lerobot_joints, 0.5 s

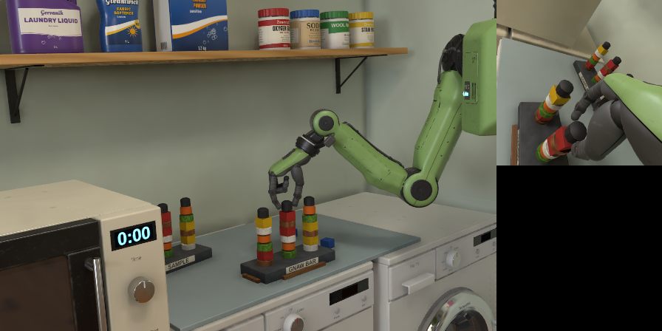R joints 18 -2 116 -97 -4, 531 -138 182, 0 0 -100, 100 6 0, 16, tips 6 25 124, 24 67 125, 7 45 69, -10 42 61. Torso joints 824. Base. Camera 587 1205 508, 3 -99 -17, -100 -2 -5
{"j1.pos": 17.9, "j2.pos": -2.3, "j3.pos": 115.6, "j4.pos": -96.8, "j5.pos": -3.6, "grip.pos": 17, "thumb_x.pos": 6.2, "thumb_y.pos": 25.0, "thumb_z.pos": 124.3, "index_x.pos": 24.0, "index_y.pos": 67.1, "index_z.pos": 125.4, "middle_x.pos": 6.7, "middle_y.pos": 45.0, "middle_z.pos": 69.5, "ring_x.pos": -10.3, "ring_y.pos": 42.1, "ring_z.pos": 61.5, "t1.pos": 824.2, "forward.pos": 0.0, "left.pos": 0.0, "turn_left.pos": 0.0}

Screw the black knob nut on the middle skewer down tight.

{"j1.pos": 18.0, "j2.pos": -2.3, "j3.pos": 115.5, "j4.pos": -96.7, "j5.pos": -3.6, "grip.pos": 0, "thumb_x.pos": 9.0, "thumb_y.pos": 41.8, "thumb_z.pos": 123.9, "index_x.pos": 24.7, "index_y.pos": 49.6, "index_z.pos": 122.5, "middle_x.pos": 6.7, "middle_y.pos": 45.0, "middle_z.pos": 69.1, "ring_x.pos": -10.3, "ring_y.pos": 42.0, "ring_z.pos": 61.1, "t1.pos": 824.2, "forward.pos": 0.0, "left.pos": 0.0, "turn_left.pos": 0.0}
